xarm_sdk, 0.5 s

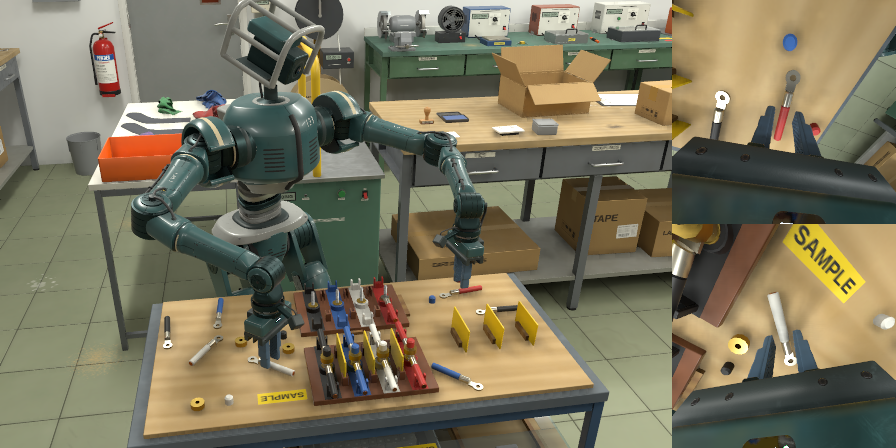R 520 -350 38, -1 -1 -100, 37 -93 1, 26. L 578 197 54, 0 -2 -100, -93 36 -1, 26. Base. Camera 1486 -942 903, -70 56 -44, 63 78 0
right.set_servo_cartesian([520.1, -350.1, 37.8, 179.7, 0.5, 21.7])
right.set_gripper_position(201)
left.set_servo_cartesian([578.0, 197.5, 54.2, -179.5, -0.8, -111.3])
left.set_gripper_position(201)
base.move(0.0, 0.0, 0.0)

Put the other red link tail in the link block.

right.set_servo_cartesian([520.5, -350.3, 27.2, 179.5, 0.1, 21.7])
right.set_gripper_position(62)
left.set_servo_cartesian([578.1, 197.4, 54.2, -179.4, -0.7, -111.2])
base.move(-0.1, 0.0, 0.0)
